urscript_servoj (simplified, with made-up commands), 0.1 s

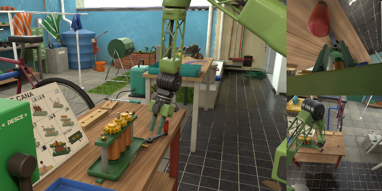R joints 8 55 122 77 22 9, 724 1 36, 2 37 -93, -100 6 0, 33. Torso joints 775. Base. Camera 59 793 524, 65 -70 -29, -73 -68 0
servoj([0.1334, 0.9535, 2.1251, 1.3409, 0.3915, 0.1635])
rq_move(174)
set_torso([0.775])
set_base([0.000, 0.000, 0.0000])

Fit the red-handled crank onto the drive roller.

servoj([0.1308, 0.9725, 2.1207, 1.3854, 0.3880, 0.1278])
set_base([0.000, 0.000, -0.0001])
